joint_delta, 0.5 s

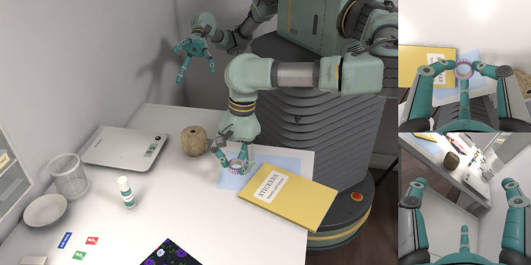R joints 2 40 9 139 -125 69 -130, 431 -188 234, 65 71 -27, 76 -64 13, 142, tips 0 -82 147, 71 41 147, -71 41 147. L joints 105 48 -106 100 -116 94 -7, 537 278 203, 14 2 -99, 86 -50 11, 34, tips 0 24 146, 23 -13 146, -21 -12 146. Torso joints 199. Camera 872 837 811, -32 -72 -61, -88 47 -9

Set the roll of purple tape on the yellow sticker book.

R501500499499499500500500 L489599489627450508628485t500494498i490506496m508504497
